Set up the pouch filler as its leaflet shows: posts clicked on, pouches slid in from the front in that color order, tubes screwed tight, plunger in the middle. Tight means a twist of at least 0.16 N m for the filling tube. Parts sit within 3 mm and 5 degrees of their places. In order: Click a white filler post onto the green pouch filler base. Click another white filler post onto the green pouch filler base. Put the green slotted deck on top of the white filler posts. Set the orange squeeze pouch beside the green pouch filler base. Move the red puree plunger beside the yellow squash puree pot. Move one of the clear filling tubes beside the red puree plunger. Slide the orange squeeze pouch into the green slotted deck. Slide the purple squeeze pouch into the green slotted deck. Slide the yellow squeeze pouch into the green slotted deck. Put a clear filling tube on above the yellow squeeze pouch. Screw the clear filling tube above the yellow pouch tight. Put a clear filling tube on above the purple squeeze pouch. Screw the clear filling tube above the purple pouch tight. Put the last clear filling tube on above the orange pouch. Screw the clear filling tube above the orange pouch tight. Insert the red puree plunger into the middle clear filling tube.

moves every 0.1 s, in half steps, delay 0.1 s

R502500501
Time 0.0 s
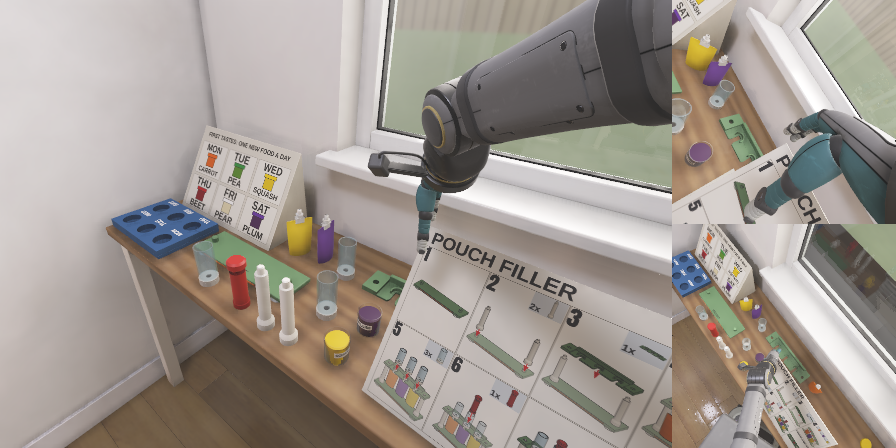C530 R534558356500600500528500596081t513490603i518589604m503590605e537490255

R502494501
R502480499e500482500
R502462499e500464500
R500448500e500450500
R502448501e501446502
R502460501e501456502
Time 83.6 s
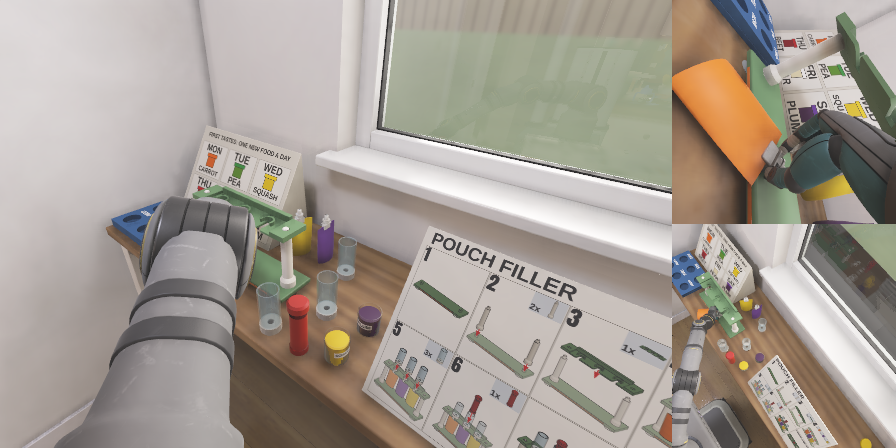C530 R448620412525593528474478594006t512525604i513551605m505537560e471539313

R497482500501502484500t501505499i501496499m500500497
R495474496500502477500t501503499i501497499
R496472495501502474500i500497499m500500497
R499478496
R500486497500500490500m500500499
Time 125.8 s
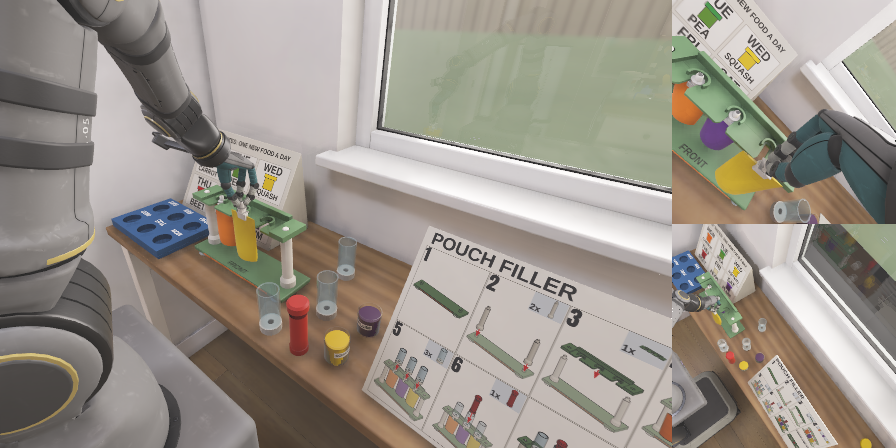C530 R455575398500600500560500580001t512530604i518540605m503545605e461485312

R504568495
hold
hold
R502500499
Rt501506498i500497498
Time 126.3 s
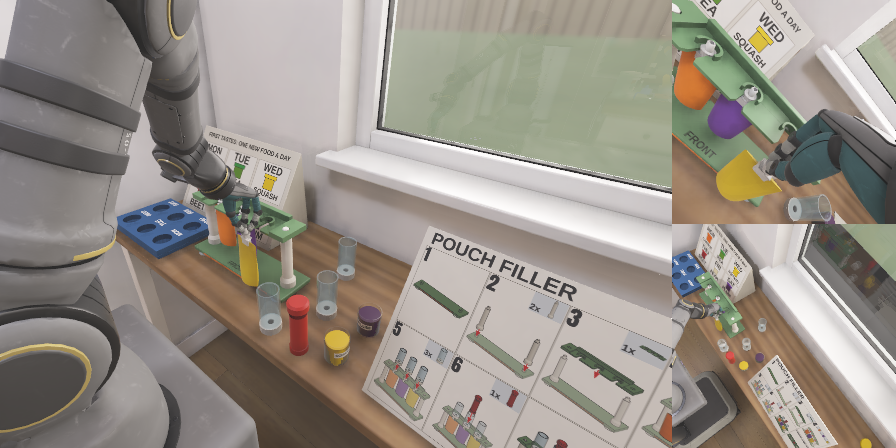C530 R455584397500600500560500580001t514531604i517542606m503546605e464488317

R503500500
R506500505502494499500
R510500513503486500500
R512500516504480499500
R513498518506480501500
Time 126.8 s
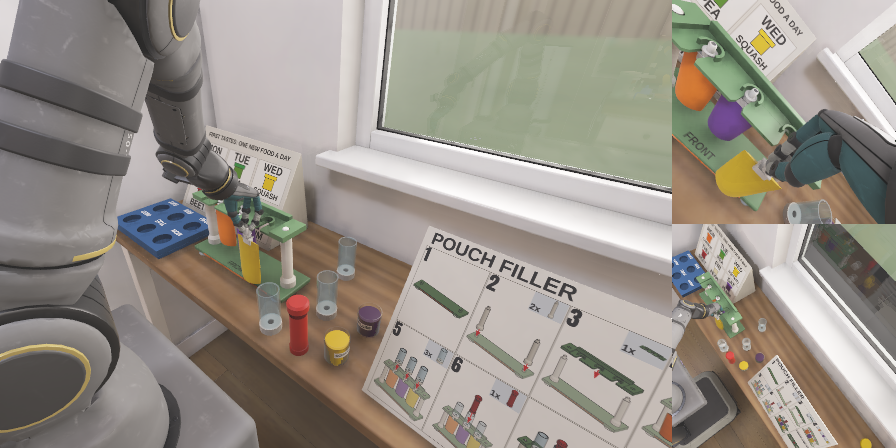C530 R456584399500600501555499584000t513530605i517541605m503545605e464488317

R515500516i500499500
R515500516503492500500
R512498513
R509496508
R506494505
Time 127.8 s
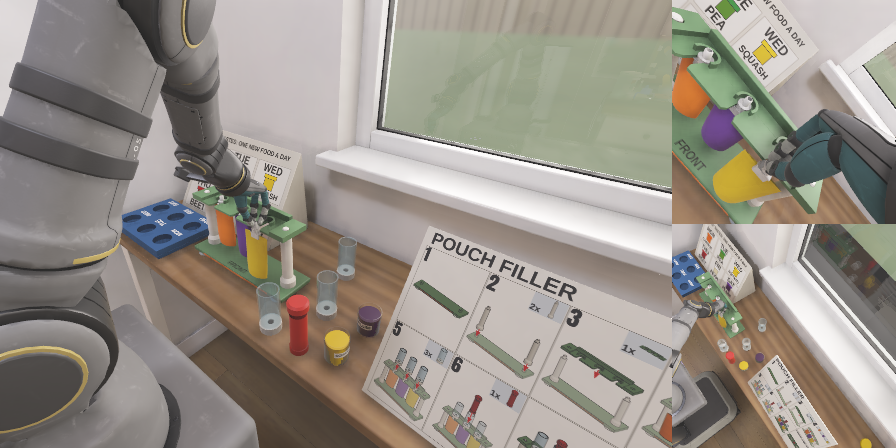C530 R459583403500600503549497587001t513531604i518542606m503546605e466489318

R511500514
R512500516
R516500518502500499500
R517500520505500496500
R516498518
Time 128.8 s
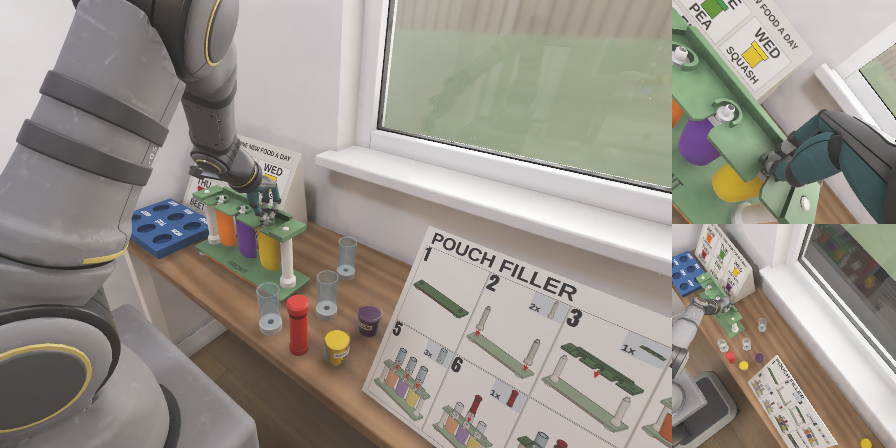C530 R464584409503600507549493587000t513531604i518541605m503545605e469492321

hold
Rt500505499m500499500
Rt500502500i500499500
Rt500499500i500501500m500501500
Ri500502501m500502500
Rt500499499i500503501m500503500
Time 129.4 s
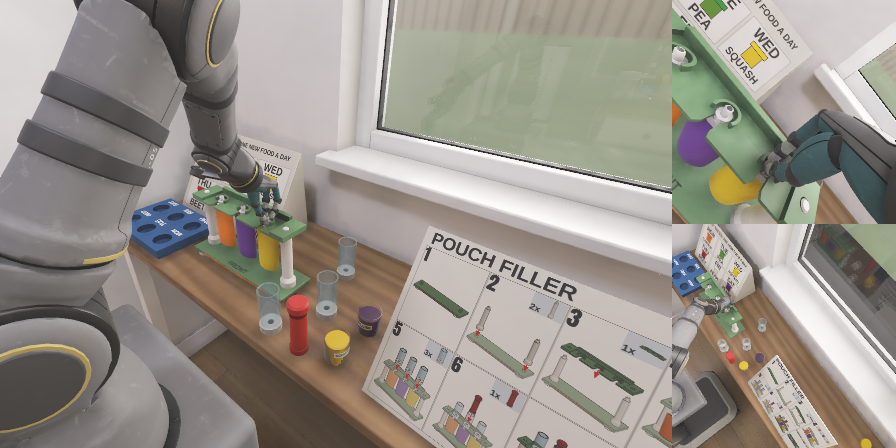C530 R464584409503600507549493587002t513528605i518541605m503545605e469492321

Rt500498499i500505501m500504500
R503500500t500495499i500509500m500507500
Rt500495500i500514499
Rt500497500i500517499
Rt500501500i500512498
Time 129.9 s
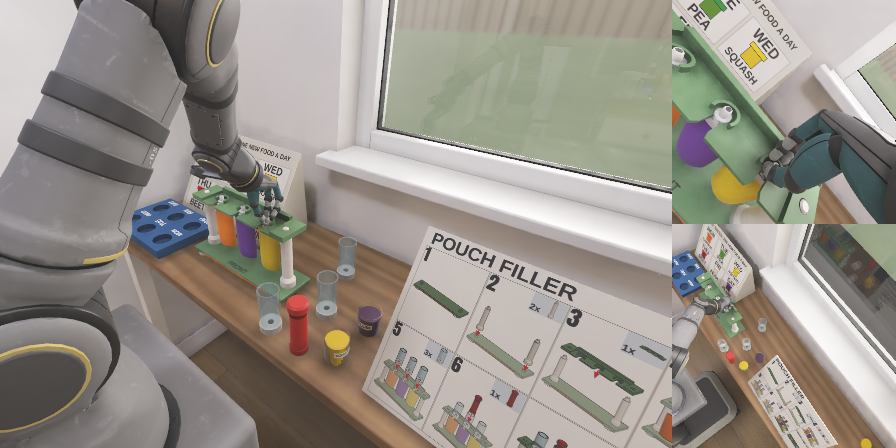C530 R464584409503600507549493587016t513524604i518551605m503552605e469492321

Ri500501500
Ri500496501
Ri500495501
hold
hold
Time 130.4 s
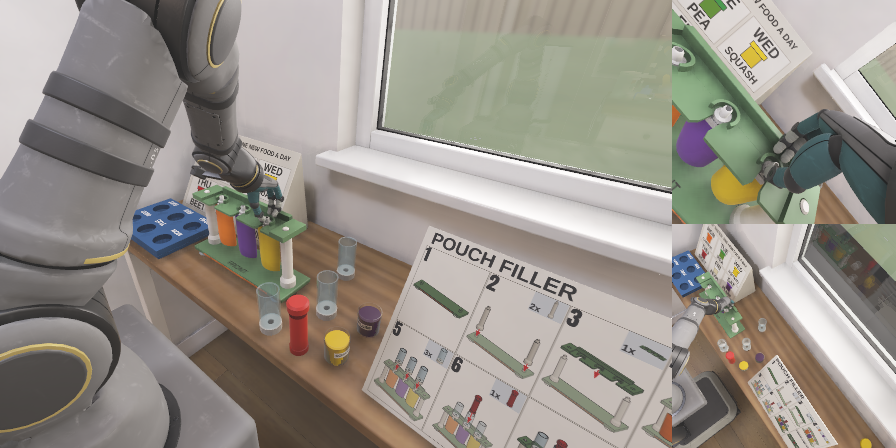C530 R464584409503600507549493587016t513525604i518554605m503553605e469492321

hold
R503458500t500496500i500504500m500504500
R508422507500496500500t500491500i500510500m500510500e488478464
R526414535497474500500t500486500i500515500m500515500e520496473
R550434567493452500500t500483500i500517500m500517500e570538500
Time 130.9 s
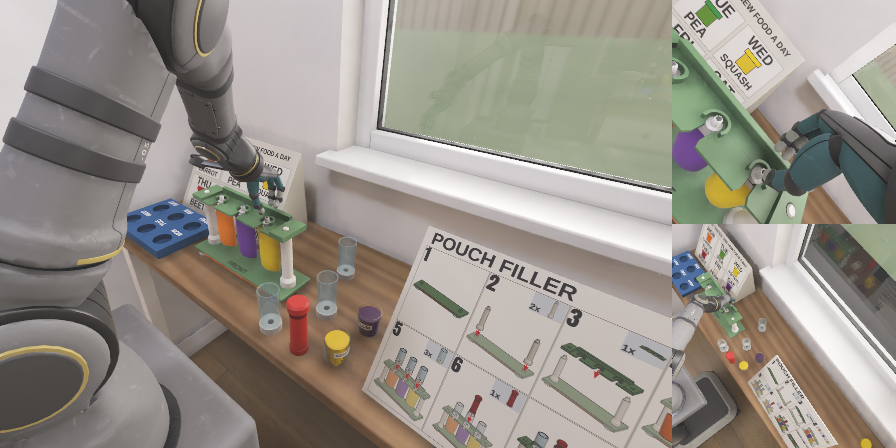C530 R465575411503600506546493589033t513517604i518562605m503562605e469489317

R577464592490434500500e613584528
R595490597491426502500t500492500m500507500e628622541
R611518575494432502500e619638536
R618542544497442502500i500501500
R617562503498458501500
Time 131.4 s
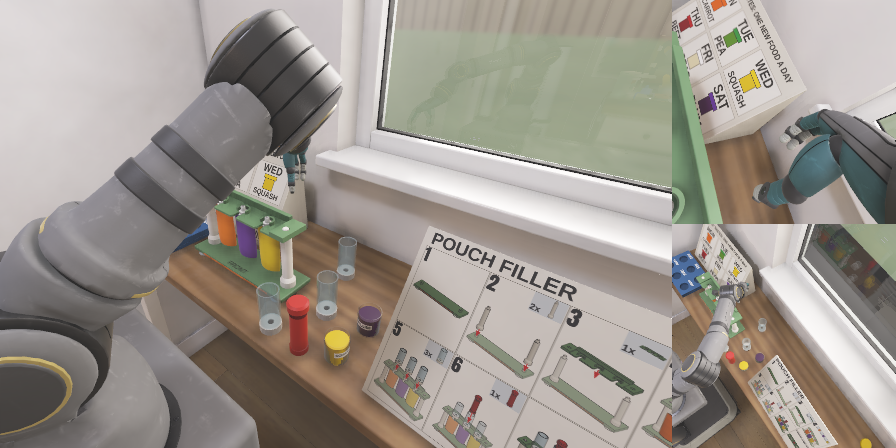C530 R483573427500600500502500600058t513504604i518574605m503575605e491512324

R610572470500474500500
R603578448
R596578438
R581582442500498500500e540548453
R563580450e532548466
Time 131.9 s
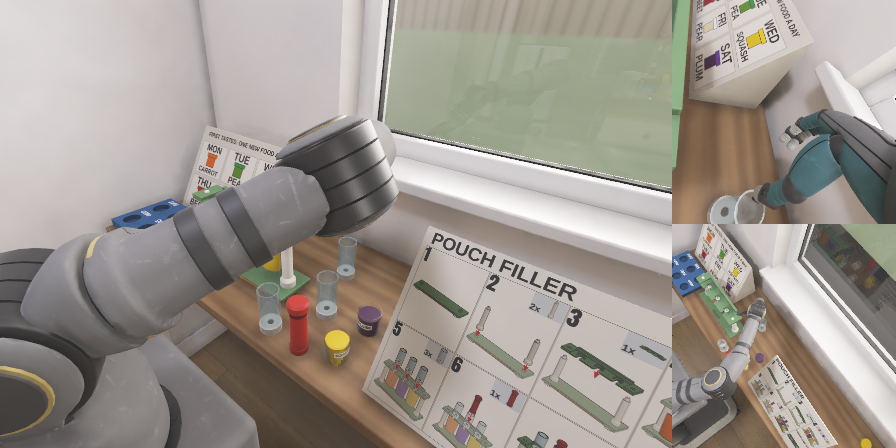C530 R504589419500600500490500600058t513504604i518574605m503575605e502525316

R539560468
hold
hold
R503502498
R502500499
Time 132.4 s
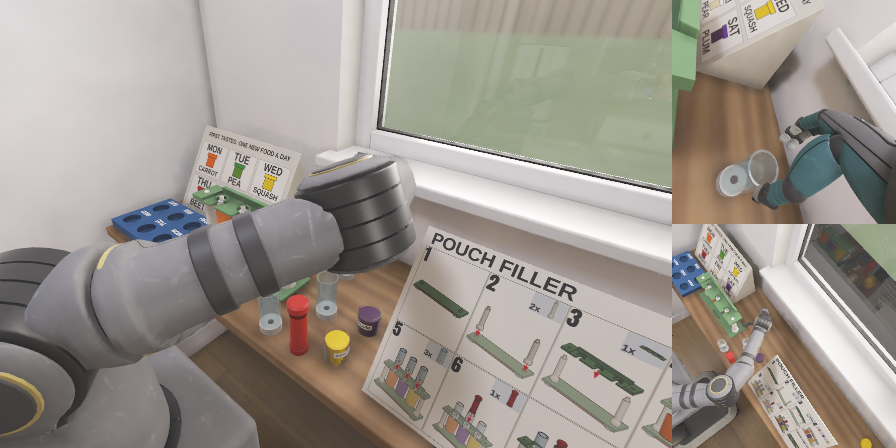C530 R509596415500600500490500599058t513504604i518574605m503575605e505529314

hold
R500514500
R500538500
R500558500
R500562500
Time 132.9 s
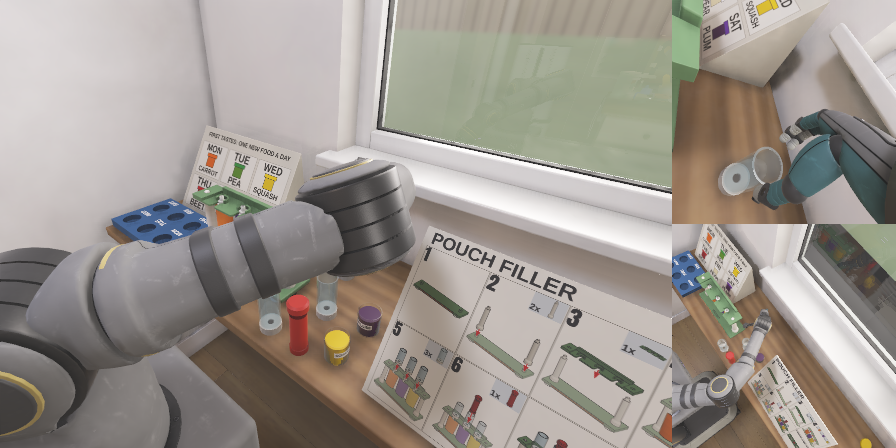C530 R509601415500600500490500599058t513504604i518574605m503575605e505531314

R500548500
R500528500
hold
hold
hold
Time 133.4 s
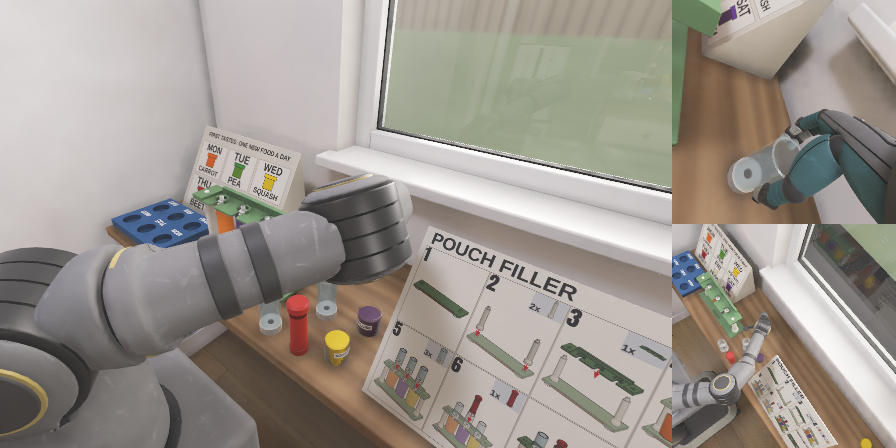C530 R509608415500600500490500599058t513504604i518574605m503575605e505534316

hold
Rt500506500i500494500m500495500
hold
Rt500506500i500495500m500495500
Rt500505500i500495500m500495500
R502500499t500505500i500495500m500495500
Rt500504500i500495500m500495500
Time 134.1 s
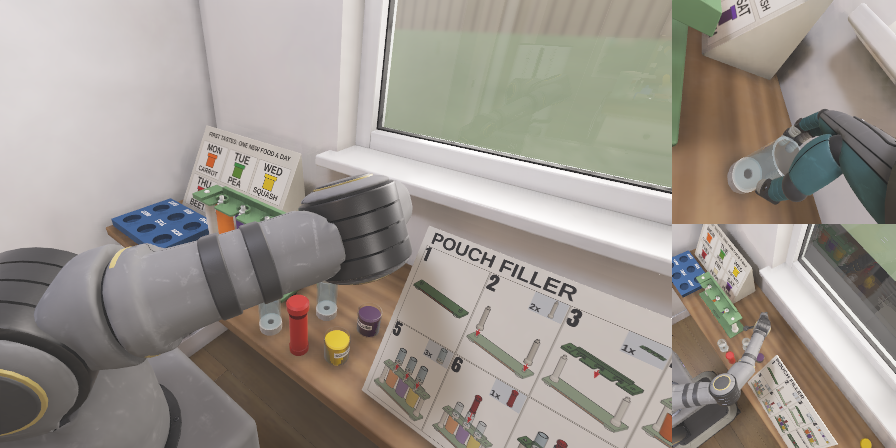C530 R509607415500600500490500599044t513511604i518567605m503568605e505534316

Rt499500500i500495500m500495500
Rt500499500i500501500m500495500
Rt500503500i500499500m500499500
Rt501510499i500496499
Rt501515498i500492499m500498499
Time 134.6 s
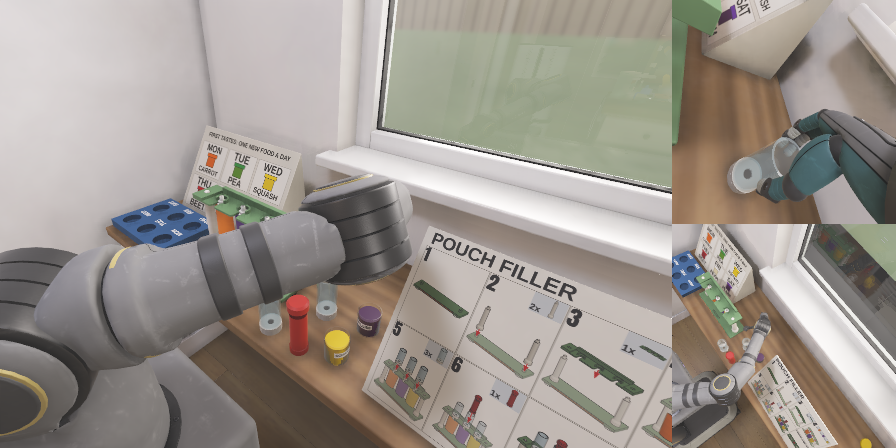C530 R509608415500600500490500599040t513511604i518565605m503564606e505534316

Rt500510499i500494499
R504480495500498500500t500510499i500493499m500496499
R509448486500494500500
R521420472500488500500
R534404455500480500500e513486448
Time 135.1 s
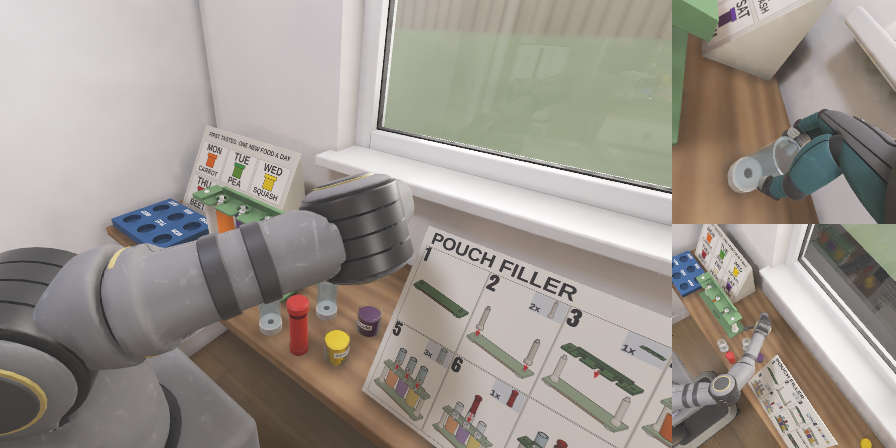C530 R510603413500600500488500599038t513513604i518564605m503564605e506532313

R545400444500474500500t501512498i499492499m501496499e514492442
R549400436498472501500t501513498i499491499m501495499e512496446
R551400434498470501500t501514498
R549400436498470501500
R551400434500470500500m500495499
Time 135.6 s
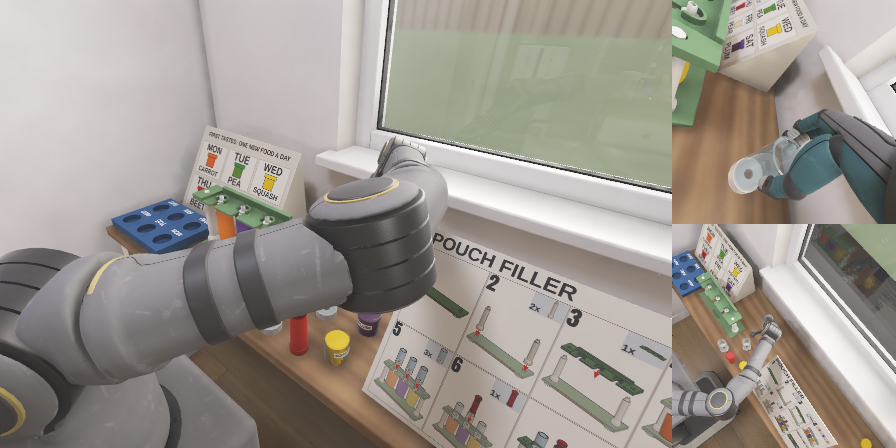C530 R519583402500600500471500596038t513513604i518564605m504564605e508530302

R551400434500470500500
R551400434500470500500
R549400436498472501500
R549400436498472501500
R549400436498470501500
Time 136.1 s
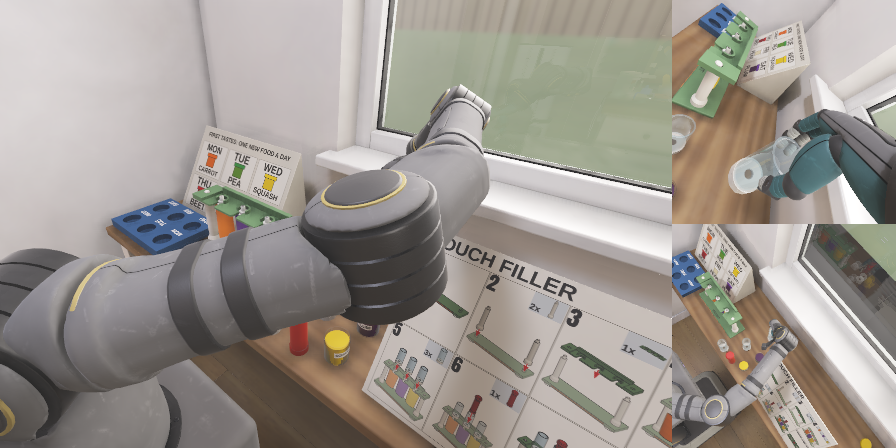C530 R530562388501600500452500587038t513513604i518564605m503564605e507525300

R539418446500474500500
R524448465
hold
R504492495498498501500
hold
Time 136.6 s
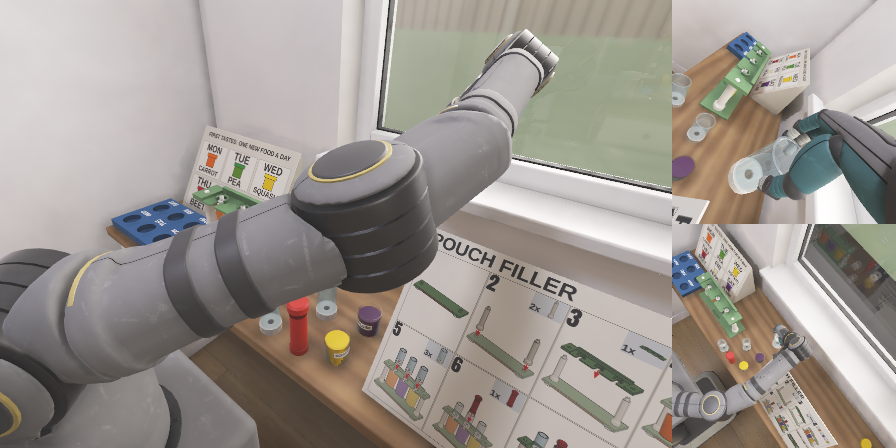C530 R536550380501600500440500580038t513513604i518564605m503564605e506523303

hold
hold
B500501500
B498506500
B495515500
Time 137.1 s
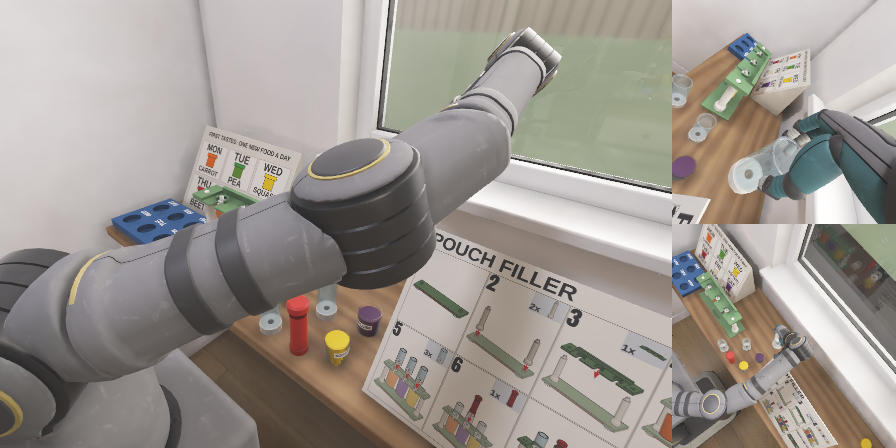C530 R536550380500600500440500580038t513513604i518564605m503564605e504523304

B492527500
B490537500
B487546500
B485553500
B483559499
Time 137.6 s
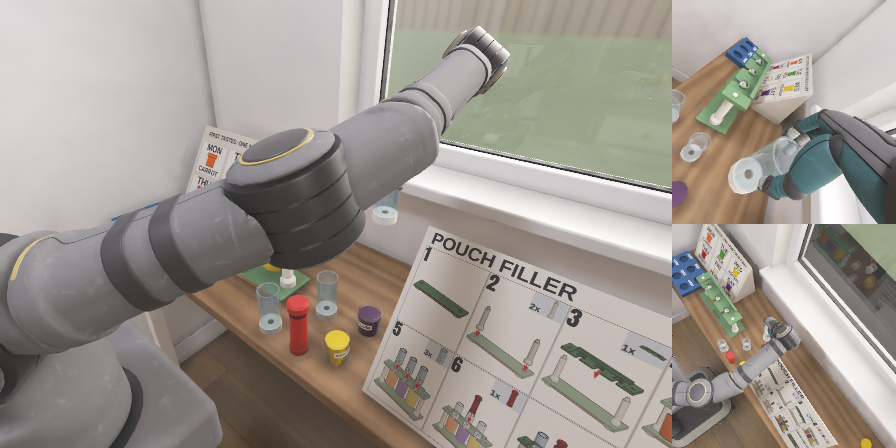C530 R518550387500600500440500580038t513513604i518564605m503564605e484523311

Rt502514498 B482563499
B481564500
B482562500
B483559500
B484554500
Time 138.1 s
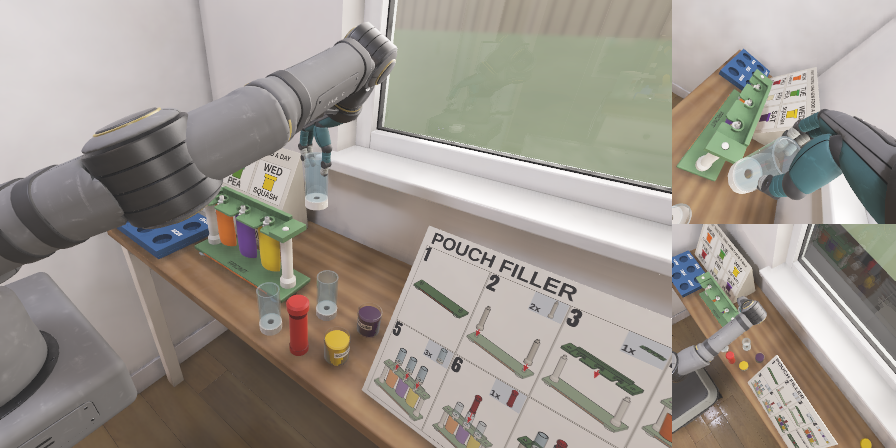C530 R485550399500600500440500580038t514514604i518564605m503564605e452523324

B486547500
B489539500
B492529500
B495518500
hold
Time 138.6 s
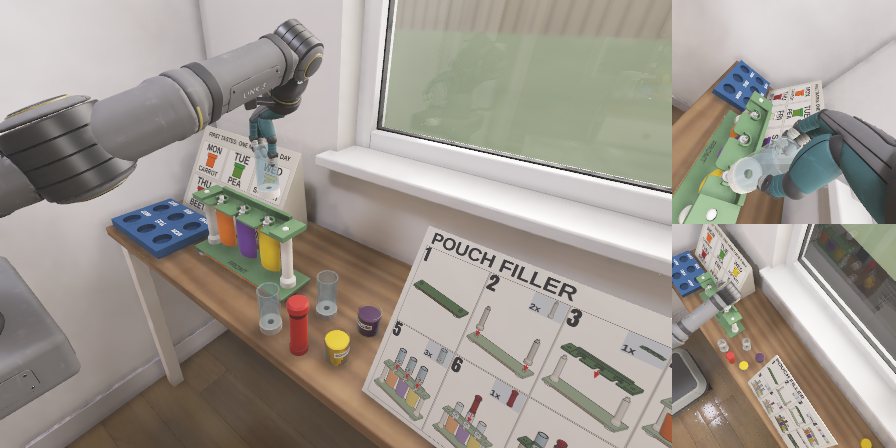C530 R464550407500600500440500580038t514514604i518564605m503564605e434523331

hold
R504504499 B500500500
R500524500500494500500
R498548501500490500500
R503564500500488500500
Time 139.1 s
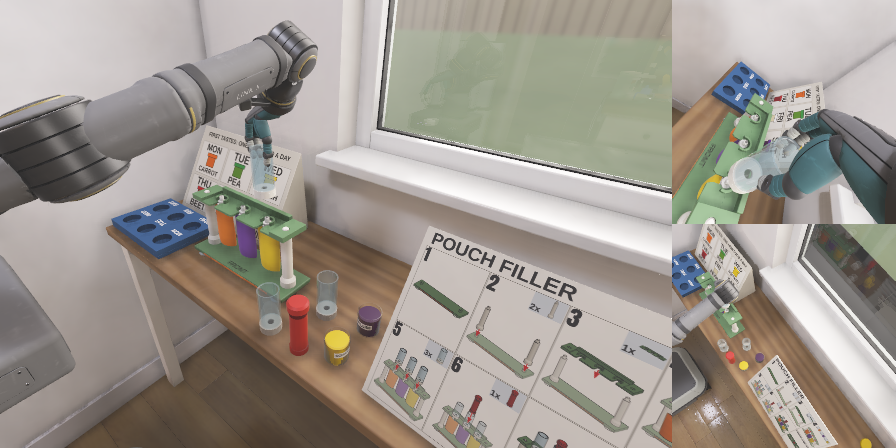C530 R464552408500600500439500579038t514514604i518564605m503564605e434524331

R504564502500490500500
R501544502
R500524500
hold
hold
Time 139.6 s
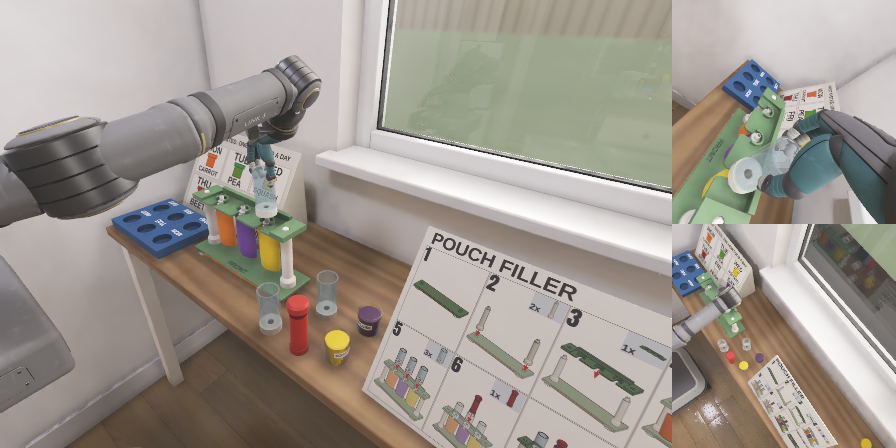C530 R464562408500600500435500576038t514514604i518564605m503564605e435528330

hold
R500506503
R501514504
R500520503
R500522503t500514498i500490498
R500522500
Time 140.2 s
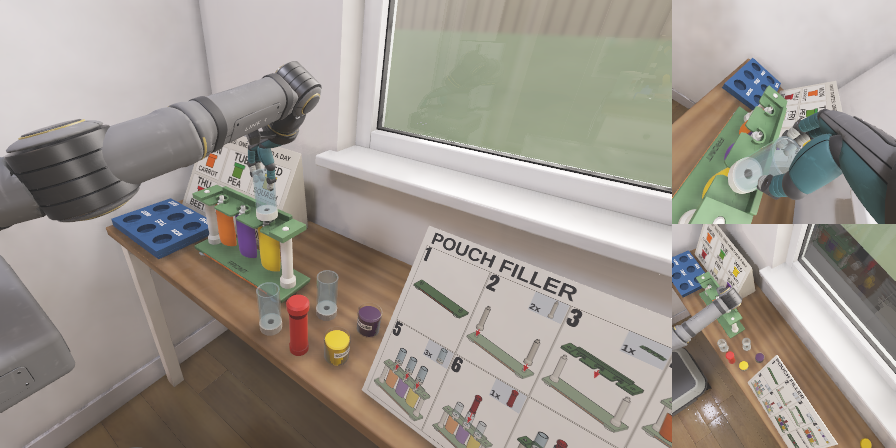C530 R464564408500600500435500576038t514514604i518564605m503564605e435529330

R500520500
hold
R500506500
hold
hold
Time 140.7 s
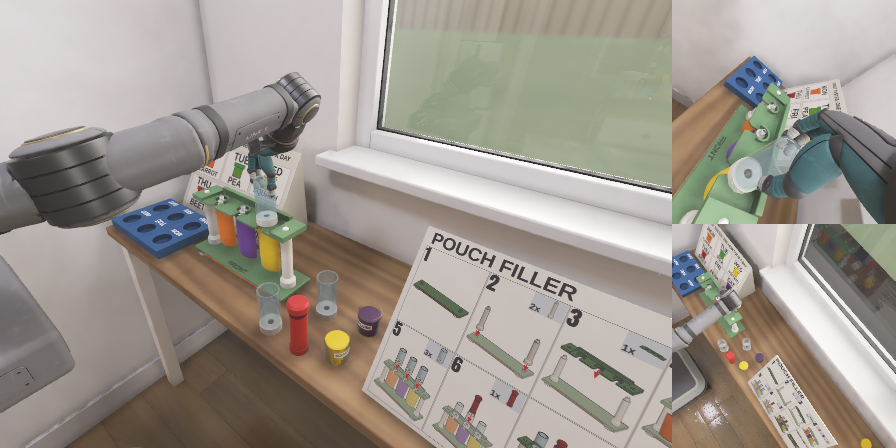C530 R464567408500600500435500576038t513513605i518563605m503564605e435530330

R503502500500540500500e502494449
R503502500500582500500
R502502499502614499500
R500502500503626500500
R500502500503630500500
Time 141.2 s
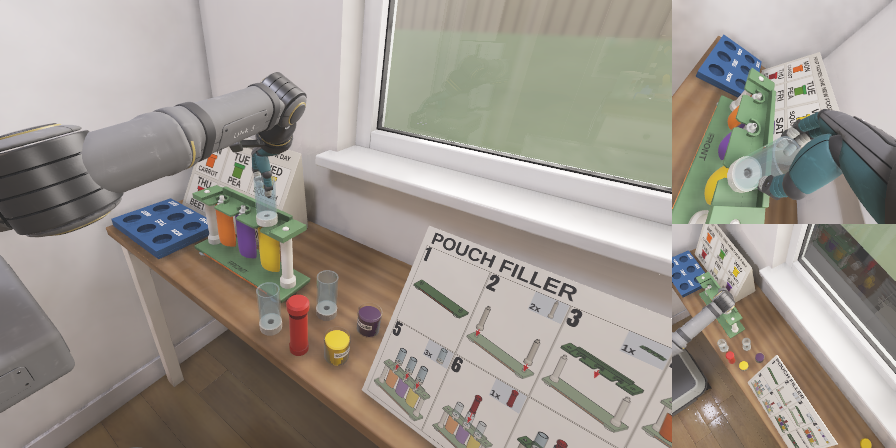C530 R464567409501600499474501596038t513514605i519564605m504564605e434522315

R500504500503630500500e423368488
R500506500503630500500
R500506500503628500500
R503504500503628500500
R504502499502628499500t504514498i499492499e410434600
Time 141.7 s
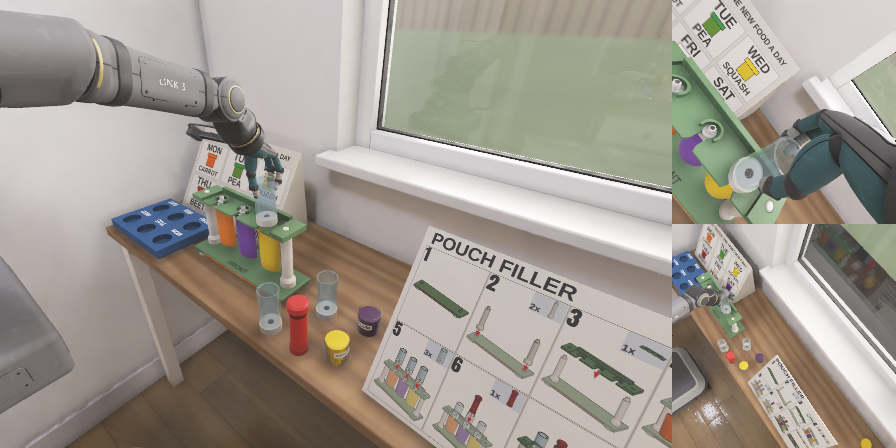C530 R464568409499600499561501579037t511513604i518563605m503564605e415495322

R504500499502630499500
R504500499500632497500
R504500502499632496500e500524587
R503502500499630496500
R503502500498630497500
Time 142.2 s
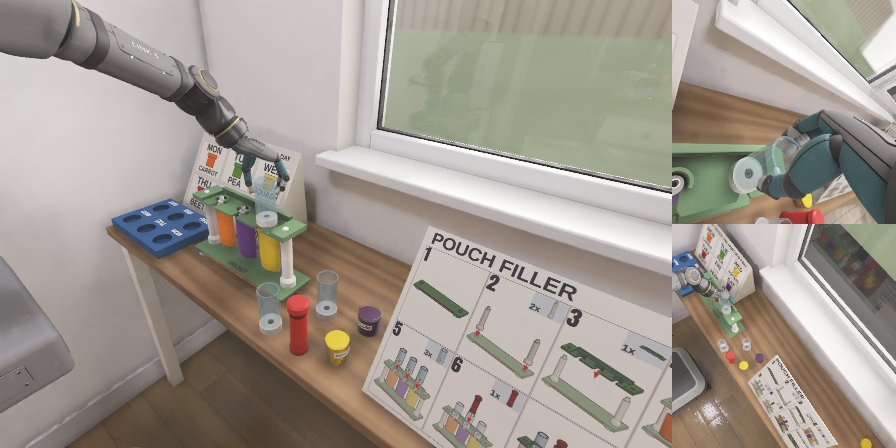C530 R465567409499600501600501499038t513513605i518563605m503563605e409495340

R502502499499630498500
R500502497497630500500
R498504497497624500500
R498504497496588501500
R498504497497548500500
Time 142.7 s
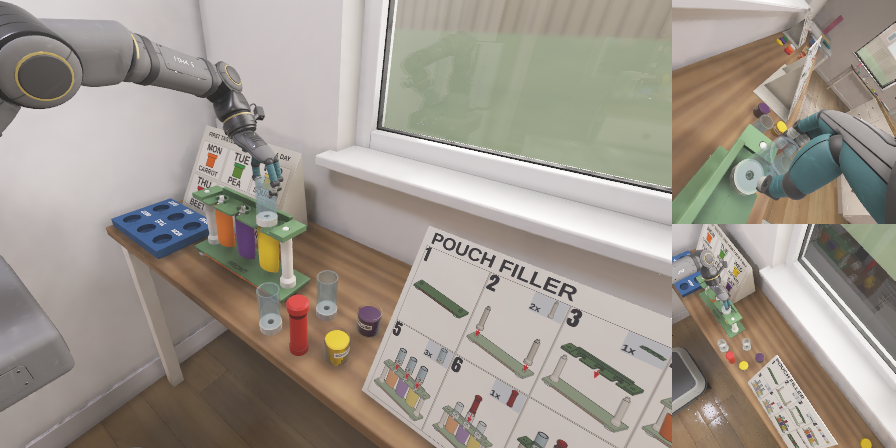C530 R465567409500600501561500420038t513512605i518563605m503563605e412511359

R499502498498518501500
R499502498
hold
hold
R500502500498496501500t501508499i500496499m500498499
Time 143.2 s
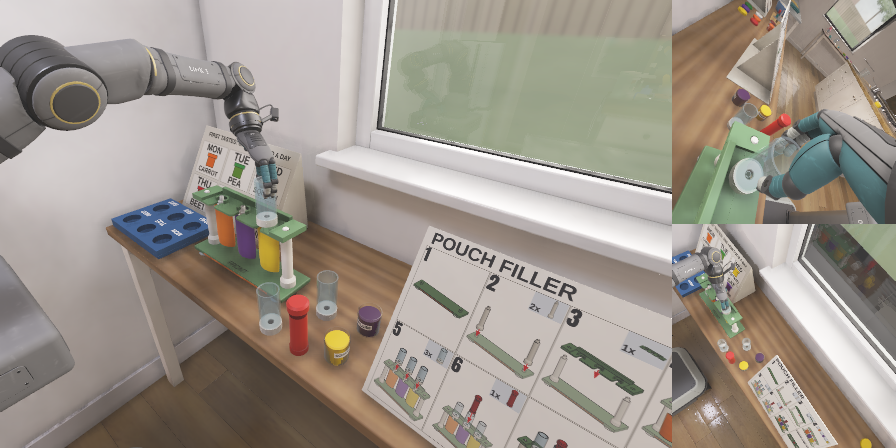C530 R465568408500600500549500413038t513513605i518563605m503563605e413513361

R500502500500492500500t500499500i500499500m500499500e504496492
R500502500500482500500i500501500m500501500e504486485
R503502500500468500500t500498500i500501500m500502500
R501500502500434500500t500498500i500502500m500503500
R501500502500402500500t500497500i500503500m500503500
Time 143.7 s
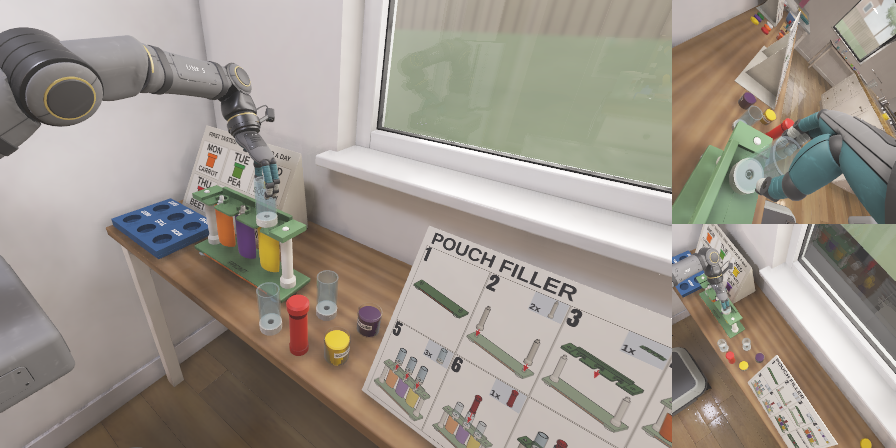C530 R465568409500600500564500423043t513510605i518565605m503565605e413509357

R498498501500376500500t500495500i500507500m500507500e480412407
R498498501500366500500t499497500
R497498502500362500500
R496498501500360500500
R494500499500360500500e495468406
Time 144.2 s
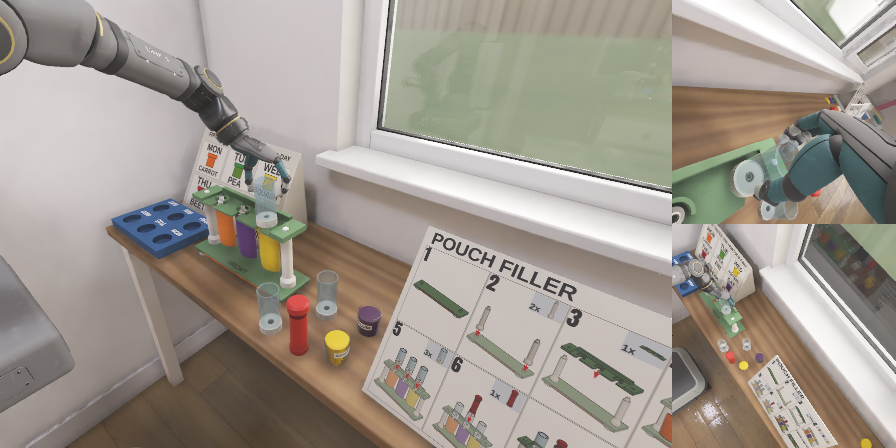C530 R465568409500600499600500506053t513506605i518572605m503572605e408493338

R496500498501360502500
R497500500501360502500
R500498500503362500500e598574387
R504492499504362499500
R508488497506362501500
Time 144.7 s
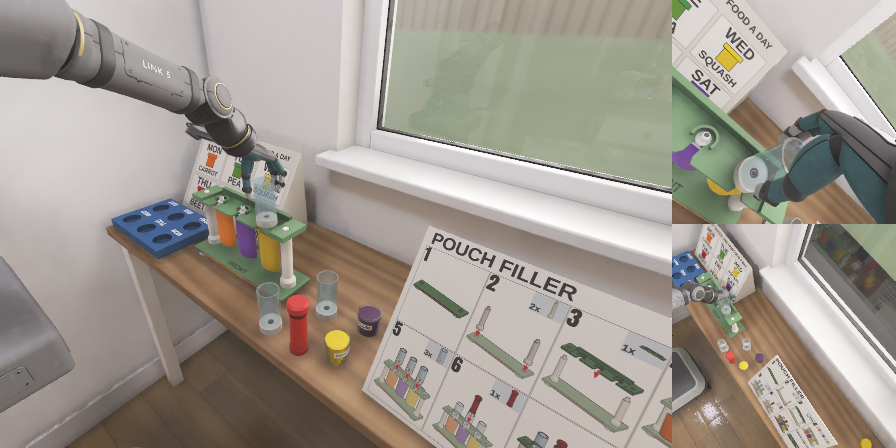C530 R463569409500600497549502587053t513506605i518572605m503572605e420501318

R506490495506362501500
R505494494505360504500
R504500495504360505500
R502502496501366504500
R498504497501402504500
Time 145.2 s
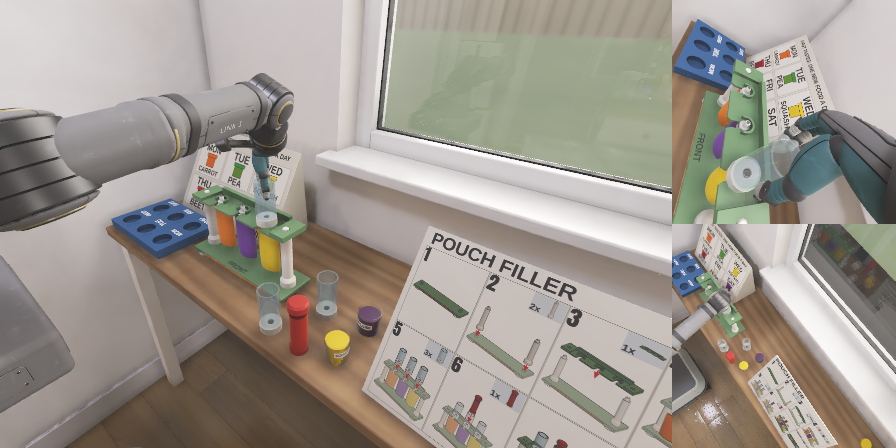C530 R464567408501600500455501589053t513506605i518572605m503572605e435527322

hold
hold
hold
hold
hold
Rt500505500i500495500m500495500
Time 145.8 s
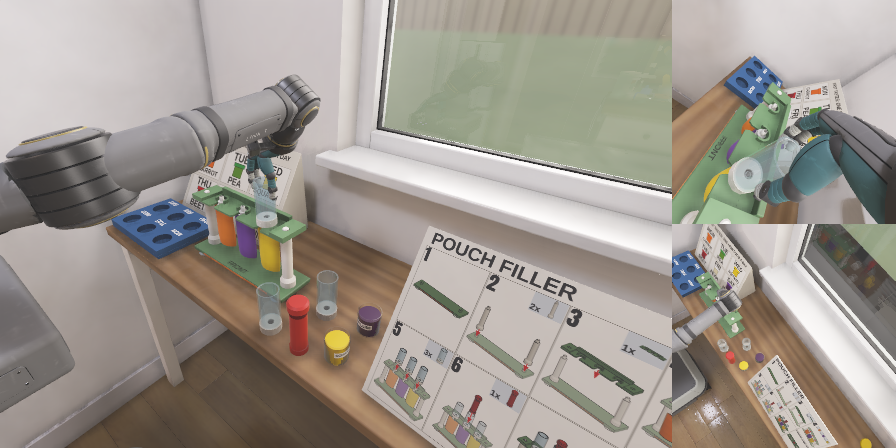C530 R464568408500600500435500576053t513506605i518572605m503572605e436530329

hold
Ri500495500m500495500
Rt500504500i500495500m500495500
Rt500504500i500495500m500495500
Rt500504500i500495500m500495500
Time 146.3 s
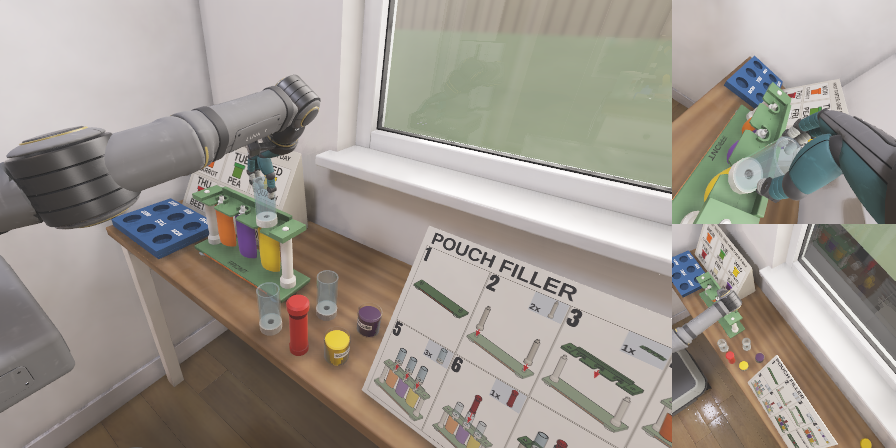C530 R464568408500600500435500576041t513511605i518565605m503564605e436530329

Rt500499500i499500500m500498500
Rt500506499i499496499
Rt501513498i499492499m500497499
Rt501518497i500489498m500495499
R500500500500522500500t501516497e504498475
R501500502500562500500t501517497i500488498m500493499
R501498502500598500500
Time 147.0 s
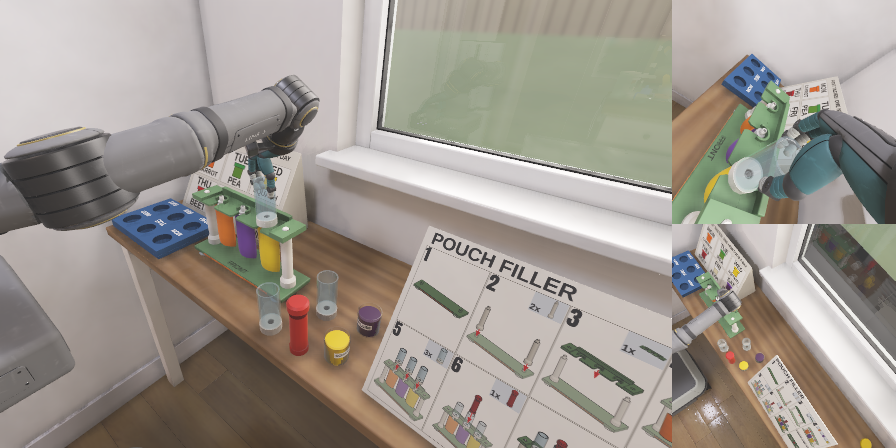C530 R464568408500600500445500583038t512513604i518563605m503563605e436529325

R501500502500618500500t502517497m500493498e474428405
R500500500502626499500
R498500501503628500500
R498502501503628500500
R500504500503630500500e392360559
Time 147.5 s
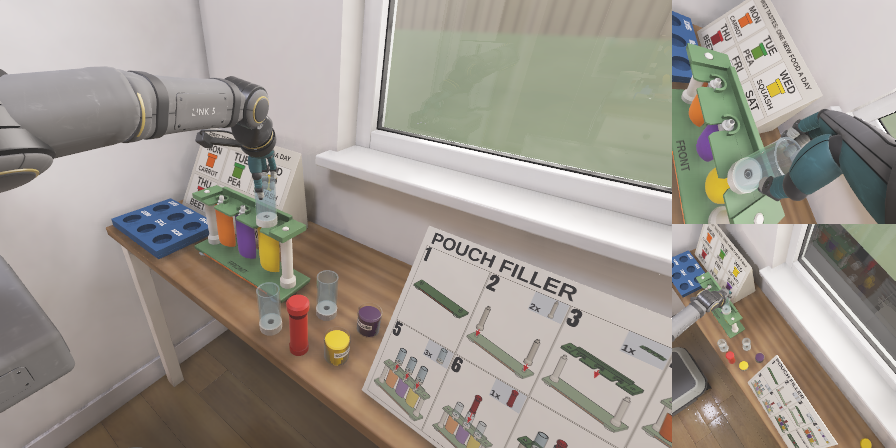C530 R464568409500600499528501596037t512513604i518563605m503562605e426508314

R500502500502630499500
R503500500502630499500
R506498501502630499500e424454599
R506498501502632496500t505518497m501494499
R506498501499632496500
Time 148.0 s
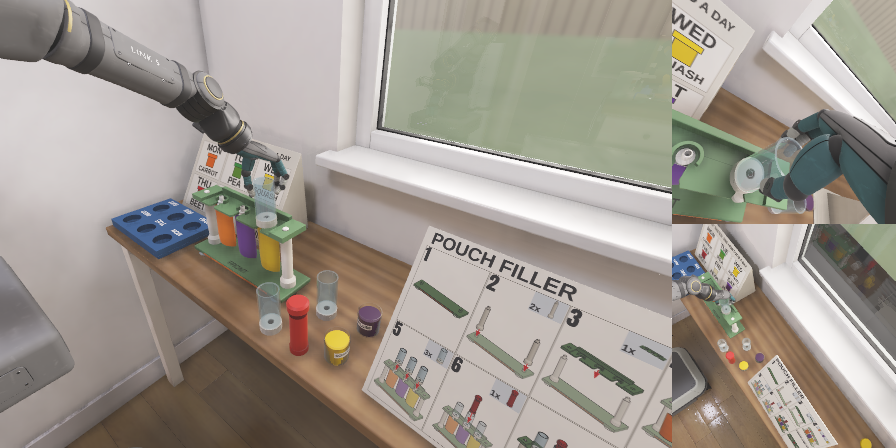C530 R464568409498600500593502536038t511513604i518562605m503563605e408492332

R504498499499632496500e508536587
R504498499498630497500
R503500498499630498500
R503500498499630498500
R502500496499630498500
